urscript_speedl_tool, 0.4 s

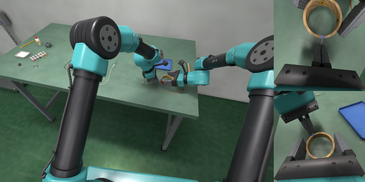R 193 595 601, -83 39 39, 43 0 90, 74. L 116 616 601, 45 89 -3, -7 0 -100, 0. Camera 1497, 0 77 64, 100 0 0

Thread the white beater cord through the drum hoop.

speedl(in_tool([-0.022, -0.003, 0.017, 0.00, 0.00, 0.00]), a=5) # right
rq_move(69) # right
speedl(in_tool([0.010, 0.005, 0.020, 0.02, -0.29, -0.27]), a=5) # left
rq_move(255) # left
